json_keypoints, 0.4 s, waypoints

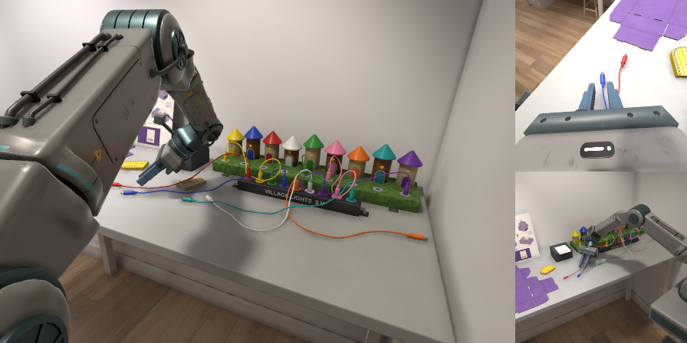R 634 250 899, -30 71 -64, 92 39 0, 22. Base. Camera -2 -196 1228, 90 19 -38, 22 -98 3
{"arm": {"points": [670.2, 165.5, 975.7, 615.2, 242.3, 898.8, 653.8, 258.6, 898.9]}, "base": [0.0, 0.0, 0.000]}

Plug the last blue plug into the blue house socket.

{"arm": {"points": [659.3, 198.2, 941.2, 604.6, 275.1, 864.2, 643.2, 291.4, 864.3]}, "base": [-0.1, 0.0, 0.000]}
